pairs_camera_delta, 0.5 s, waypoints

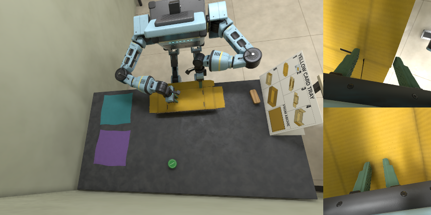R 108 -59 1333, 52 32 79, -3 93 -36, 24. L 285 -183 1340, 21 60 77, 8 -80 60, 70. Base. Camera 2036, -21 -35 -91

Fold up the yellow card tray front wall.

R: position x=+0 y=+0 z=+2 rotation rx=+0.4 ry=-0.7 rz=-0.2 | L: position x=+0 y=+6 z=+9 rotation rx=-3.6 ry=+0.2 rz=+0.7 | base forward=+0 left=+0 turn_left=+0.0
